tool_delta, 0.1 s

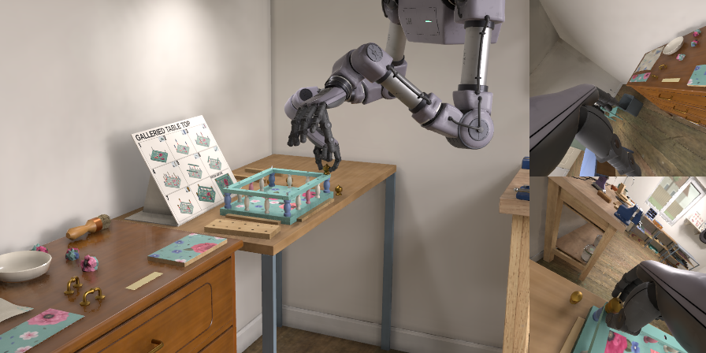R 200 495 2233, 0 100 0, 83 0 -55, 28, tips 15 25 124, 22 68 125, 5 68 125, -11 40 66, -27 38 59. L 107 288 1540, -4 93 -35, 77 26 59, 96, tips 15 12 123, 26 -105 124, 5 -106 125, -16 -106 122, -40 -102 103. Base. Camera 604, 0 23 97, 100 1 0

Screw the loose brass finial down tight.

R500500500500500500492t500504500i500495500m500495500r500500500l500500500 L500500500 B500500500
